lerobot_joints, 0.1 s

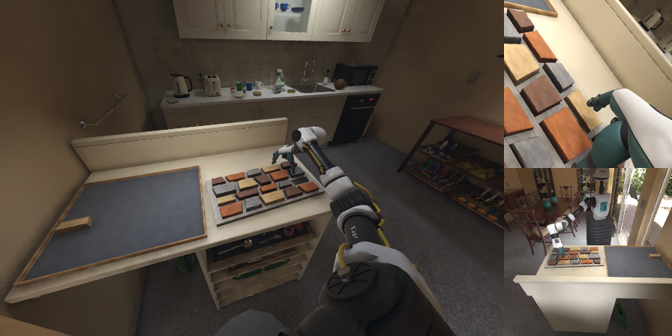R joints 31 58 73 66 -75 -23, 499 -595 966, 0 0 -100, 99 14 0, 96, tips 15 -12 123, 24 105 125, 7 106 126, -10 40 66, -21 39 60. Torso joints 348. Base. Head -38 36. Camera 78 -60 1463, 62 -49 -61, -61 -79 2
{"j1.pos": 31.2, "j2.pos": 57.5, "j3.pos": 72.6, "j4.pos": 65.7, "j5.pos": -74.8, "j6.pos": -23.3, "grip.pos": 100, "thumb_x.pos": 15.0, "thumb_y.pos": -11.5, "thumb_z.pos": 123.2, "index_x.pos": 24.0, "index_y.pos": 104.7, "index_z.pos": 124.7, "middle_x.pos": 6.6, "middle_y.pos": 105.9, "middle_z.pos": 125.6, "ring_x.pos": -9.7, "ring_y.pos": 40.0, "ring_z.pos": 65.8, "little_x.pos": -21.0, "little_y.pos": 38.8, "little_z.pos": 59.8, "t1.pos": 348.4, "forward.pos": 0.0, "left.pos": 0.0, "turn_left.pos": 0.0, "pan.pos": -37.8, "tilt.pos": 35.9}

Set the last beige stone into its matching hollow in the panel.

{"j1.pos": 31.0, "j2.pos": 57.7, "j3.pos": 72.8, "j4.pos": 65.8, "j5.pos": -74.7, "j6.pos": -23.2, "grip.pos": 100, "thumb_x.pos": 15.0, "thumb_y.pos": -11.7, "thumb_z.pos": 123.5, "index_x.pos": 23.9, "index_y.pos": 104.7, "index_z.pos": 124.8, "middle_x.pos": 6.5, "middle_y.pos": 105.9, "middle_z.pos": 125.7, "ring_x.pos": -9.8, "ring_y.pos": 40.2, "ring_z.pos": 65.3, "little_x.pos": -20.7, "little_y.pos": 38.7, "little_z.pos": 59.7, "t1.pos": 348.4, "forward.pos": 0.0, "left.pos": 1.4, "turn_left.pos": 1.7, "pan.pos": -37.7, "tilt.pos": 35.9}
